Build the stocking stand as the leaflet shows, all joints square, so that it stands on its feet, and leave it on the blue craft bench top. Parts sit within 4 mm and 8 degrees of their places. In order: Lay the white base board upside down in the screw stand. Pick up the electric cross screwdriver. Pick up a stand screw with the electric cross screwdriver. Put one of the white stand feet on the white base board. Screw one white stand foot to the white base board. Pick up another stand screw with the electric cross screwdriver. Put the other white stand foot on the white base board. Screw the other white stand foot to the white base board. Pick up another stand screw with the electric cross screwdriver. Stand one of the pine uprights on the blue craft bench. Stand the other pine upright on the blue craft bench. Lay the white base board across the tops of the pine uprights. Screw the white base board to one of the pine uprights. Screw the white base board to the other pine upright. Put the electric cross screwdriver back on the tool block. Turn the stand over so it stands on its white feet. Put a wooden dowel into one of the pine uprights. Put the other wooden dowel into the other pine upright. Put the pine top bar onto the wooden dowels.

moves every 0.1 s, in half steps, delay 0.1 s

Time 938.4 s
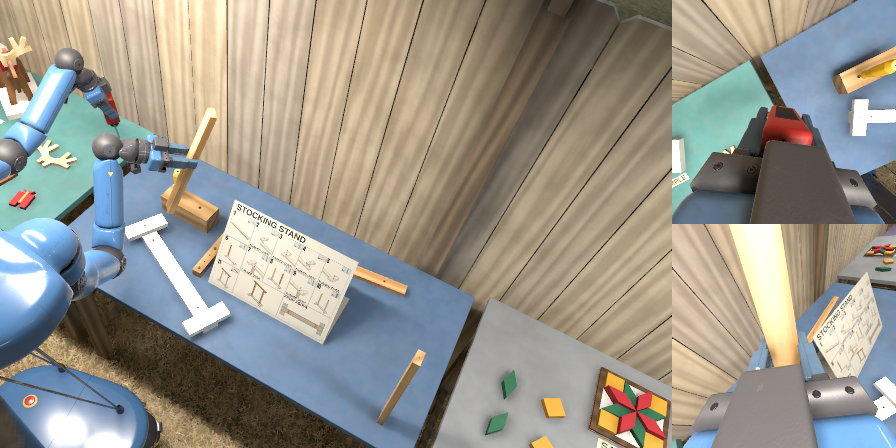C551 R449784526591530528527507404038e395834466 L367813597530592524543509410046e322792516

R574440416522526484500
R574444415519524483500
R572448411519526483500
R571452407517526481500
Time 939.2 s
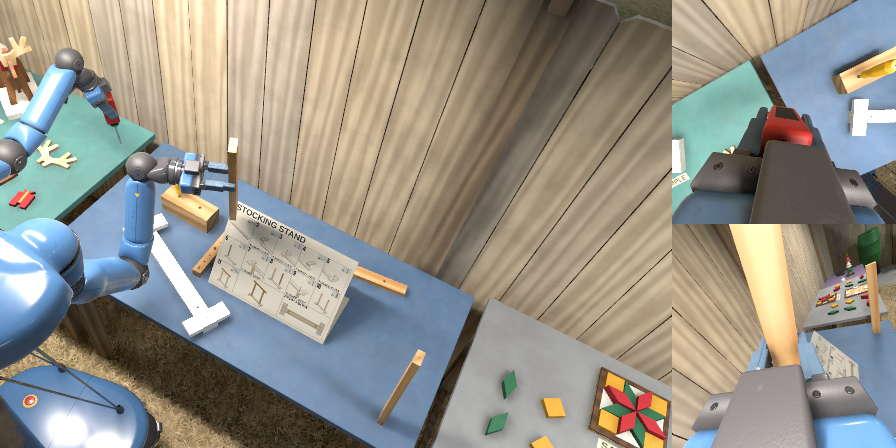C551 R481762487600499495495531405038e413836459 L367813597530592524543509410046e322792516

R568476399503526480500
R571486401500524481500
R572502404497522484500
R574516408494522489500
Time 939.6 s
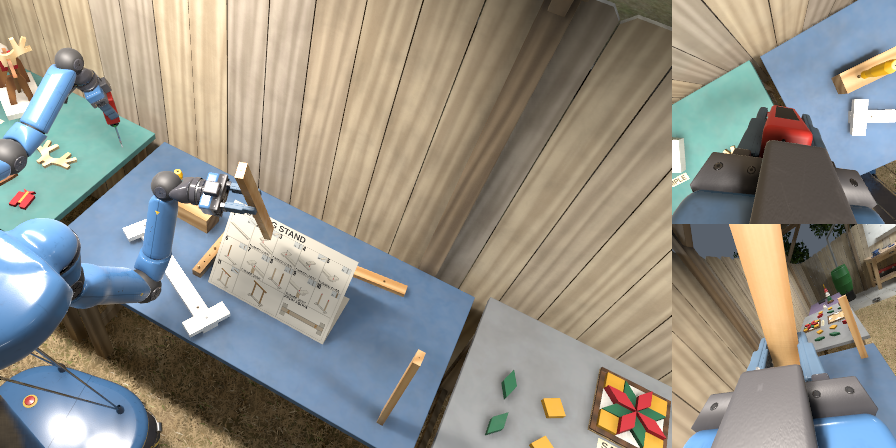C551 R497758465596485476483534408038e422840448 L367813597530592524543509410046e322792516

R574534415490520495500
R572552422487516500500
R566568430487514505500
R561580438489512510500
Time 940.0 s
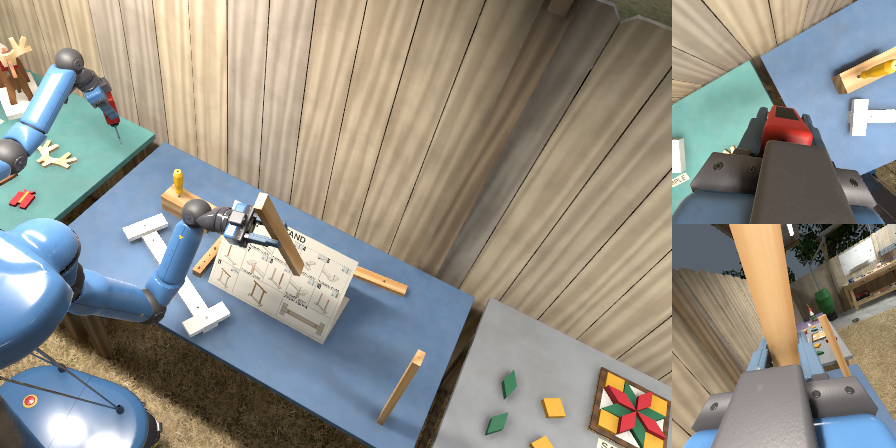C551 R513767447591479464470528409038e425844435 L367813597530592524543509410046e322792516

R555592445488510515500
R547600447489508517500
R538606451489506517500
R530608451491506518500
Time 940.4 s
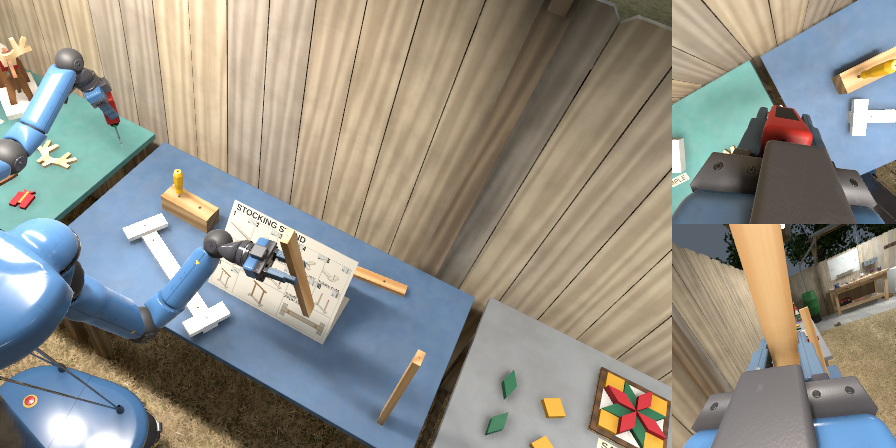C551 R525788434590486459462516409038e420849424 L367813597530592524543509410046e322791516

R522610454492506520500
R514610457493506522500
R506602464494506519500
R501588472495504515500
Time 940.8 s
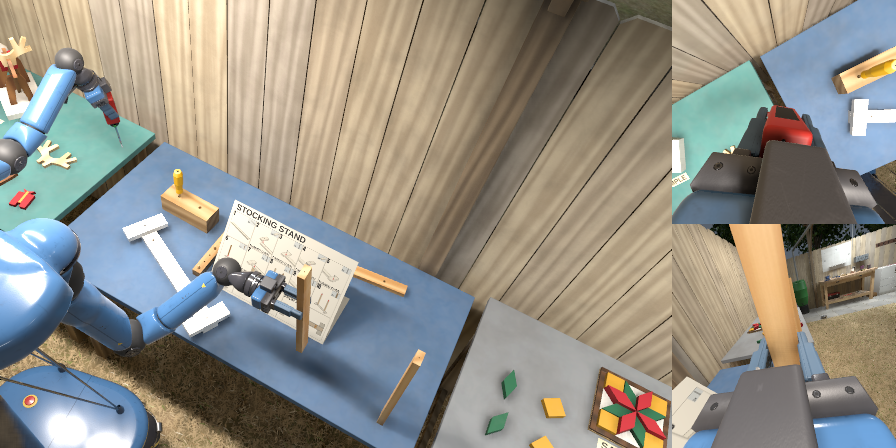C551 R530813425590496456456504410038e413852418 L367813597530592524543509410046e322791516

R500566483
R500542494
R497526499501500502500
R497514499
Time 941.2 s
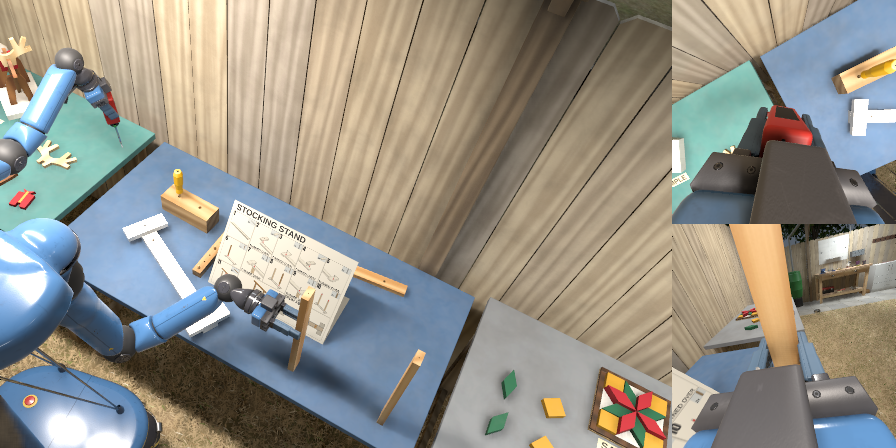C551 R530826422589500455455500411038e409853416 L367813597530592524543509410046e322791516

R500506500
hold
hold
hold
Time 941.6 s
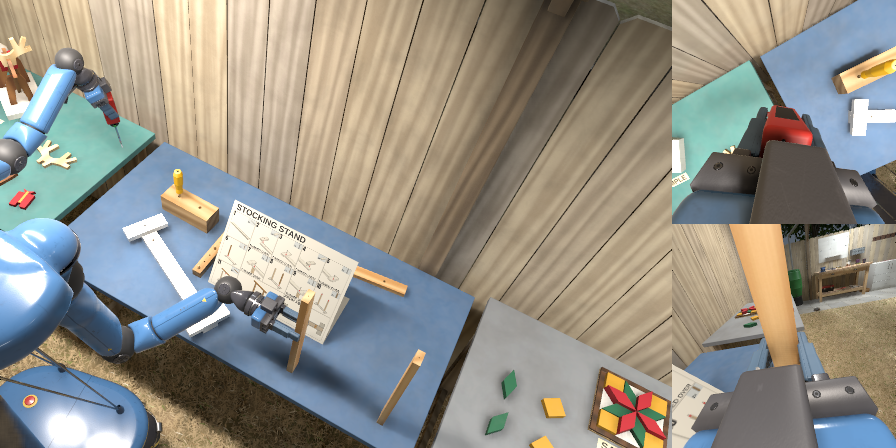C551 R530827422589501455455500411038e409853416 L367813597530592524543509410046e322791516

R497498499499500496500
R497502499498500494500
R498506501
R498506501
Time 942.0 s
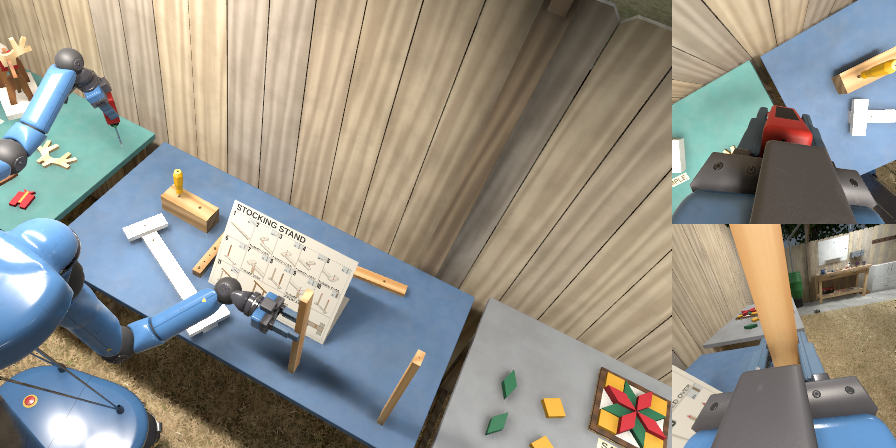C551 R530828422589498455455500411038e408853415 L367813597530592524543509410046e322791516

R497506499
R499504498499502498500
hold
hold
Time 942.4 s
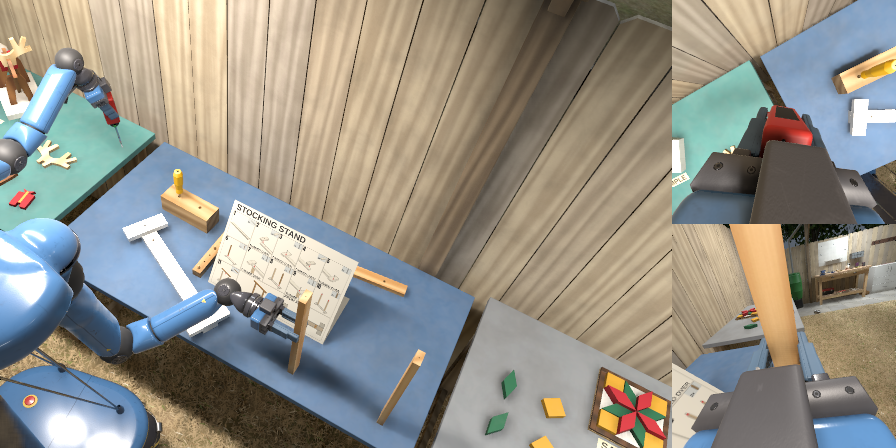C551 R529829422589498454454500411038e408853415 L367813597531592524543509410046e322791516

hold
R501502497500500500522
hold
hold
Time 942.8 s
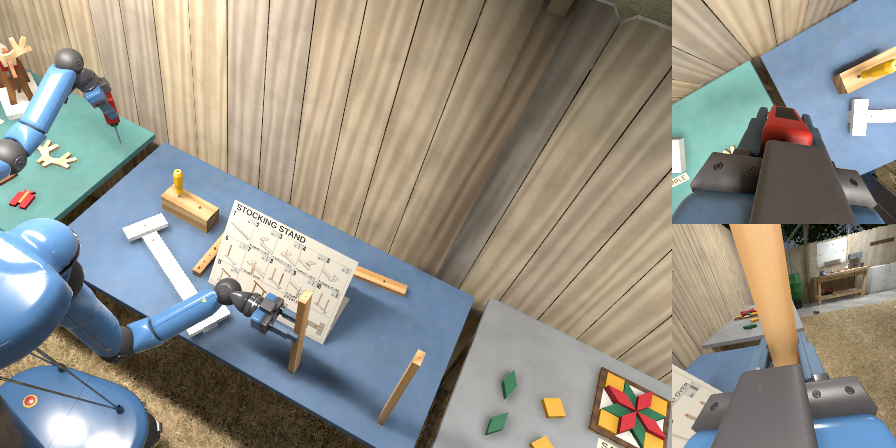C551 R529829422589498454454500411038e408853415 L367813597531592524543509410046e322791516

hold
hold
hold
R498498501
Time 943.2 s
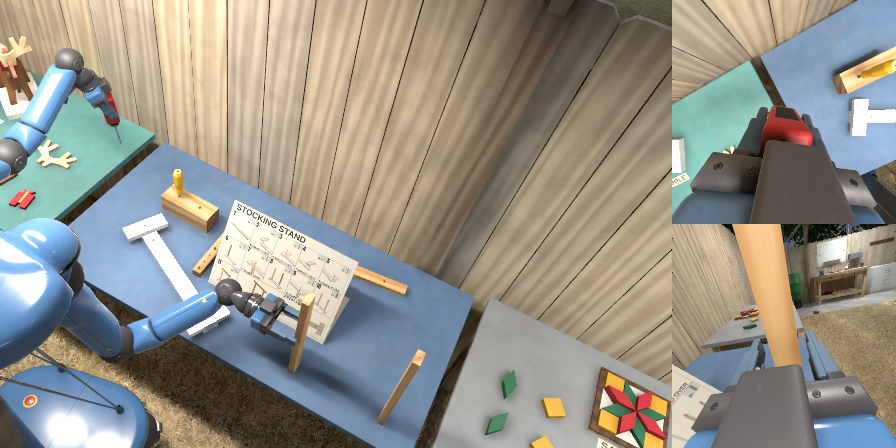C551 R530829422589498454454500411060e408853415 L367813597530592524543509410046e322792516

R491498503
R480498509
R464500517
R451502524499500503500
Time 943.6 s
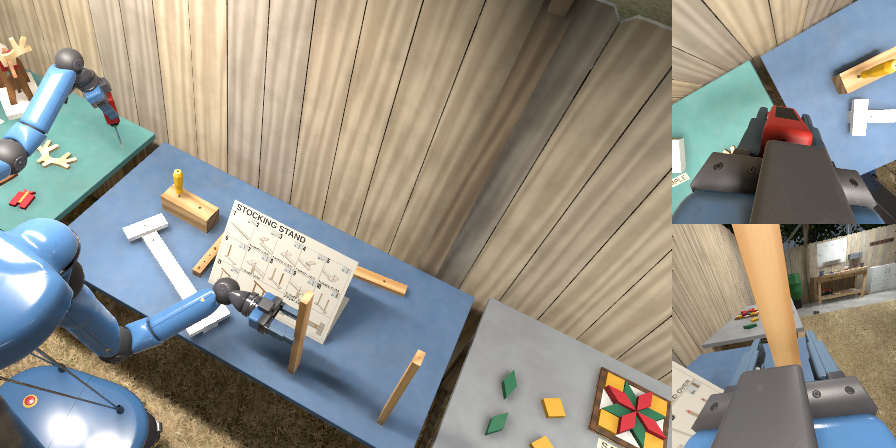C551 R526829424589498454454500411060e406853415 L367813597530592524543509410046e322791516

R456512531494500508500
R468522537491500518500
R488540544487500530500
R505552551481498543500
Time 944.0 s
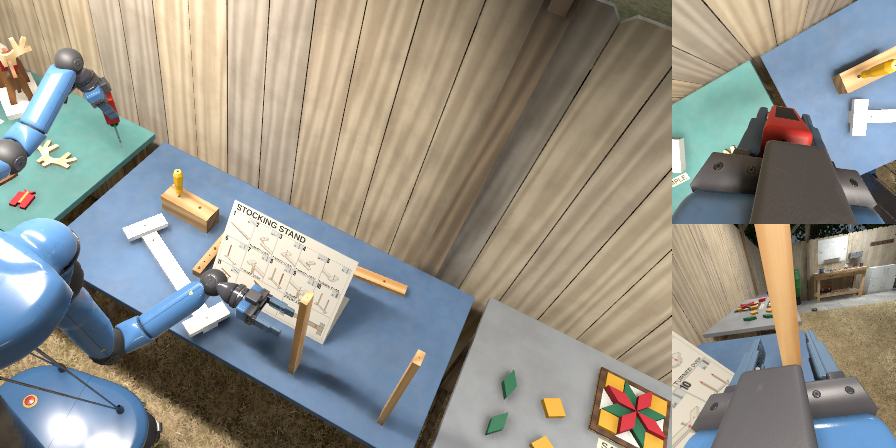C551 R518833431589505454455491411060e404853415 L367813597531592524543509410046e322791516

R510558554477496550500
R509556556477492550500
R503552556477488548500
R497544552480486545500
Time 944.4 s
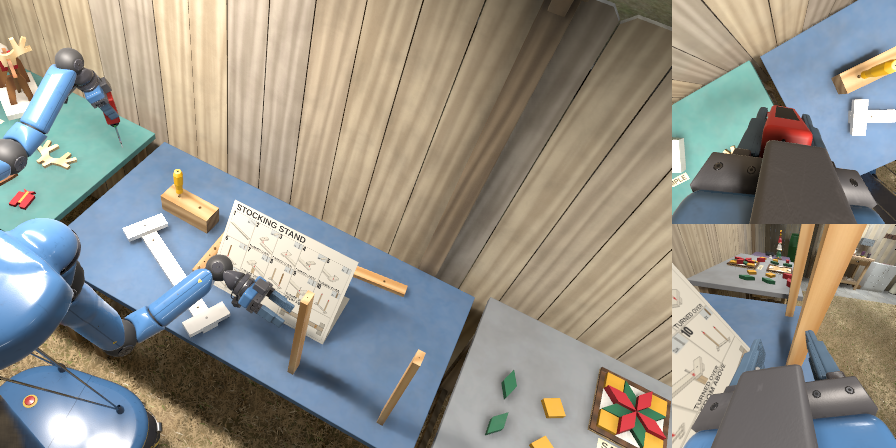C551 R520846444585529455467461414060e411851423 L367813597530592524543509410046e322792516

R497532539486488533500
R498518524492492520500
R497508510495496510500
hold
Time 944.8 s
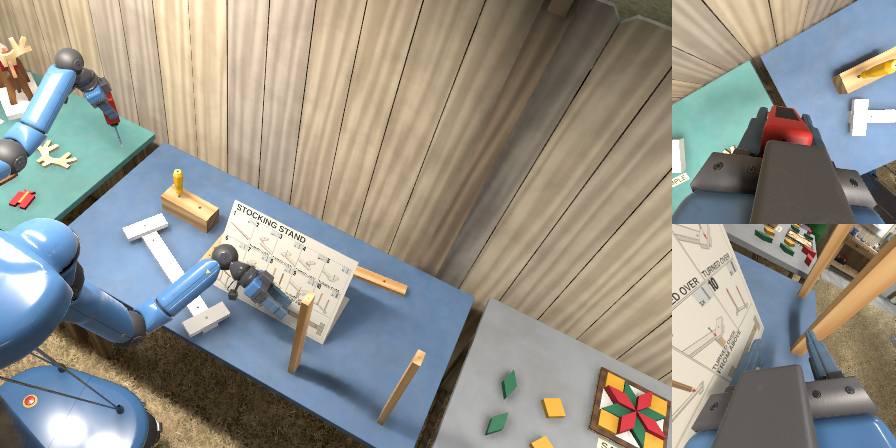C551 R519852452580542458484447417060e414850426 L367813597530592524543509410046e322792516

hold
hold
hold
hold
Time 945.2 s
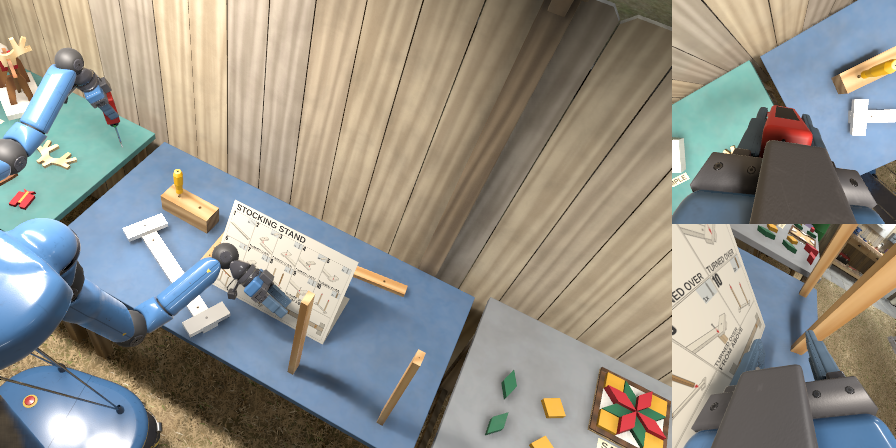C551 R519852452580542458484447417060e414850426 L367813597530592524543509410046e322791516

R502496499 L499494498
R500488500e503488501 L499486498e500490500
R499478498e501476502 L499476498e500478500
R499468498e500468500 L499466498e500468500
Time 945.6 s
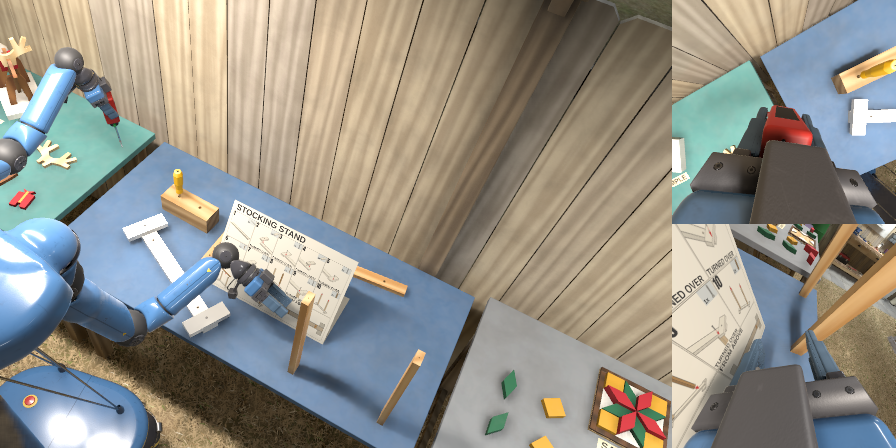C551 R519850452580542458484447417060e414847426 L367811597530592524543509410046e322789516

R499462498e501462502 L499458498e500462500
R499452498e503458501 L499448498e501454502
R499446498e503456503 L499444498e501452502
R499452498e503458501 L499450498e501456502
